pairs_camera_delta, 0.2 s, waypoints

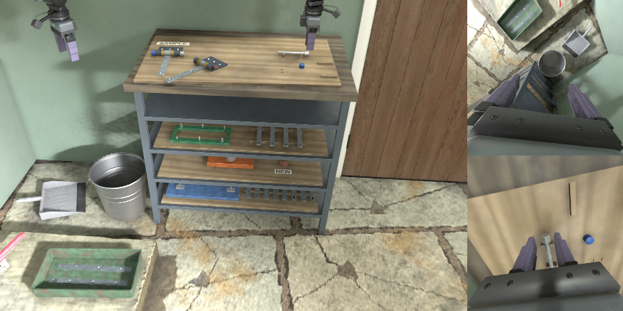R 301 -440 1689, 0 79 62, -4 61 -79, 36. L -599 -373 1545, 0 79 61, -65 -47 60, 94. Base. Camera 1590, 0 -79 -61

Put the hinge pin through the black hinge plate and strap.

R: position x=+0 y=+21 z=+16 rotation rx=+0.0 ry=-0.2 rz=-0.1 | L: position x=+0 y=+0 z=+0 rotation rx=+0.0 ry=-0.7 rz=-0.6 | base forward=+0 left=+0 turn_left=+0.0
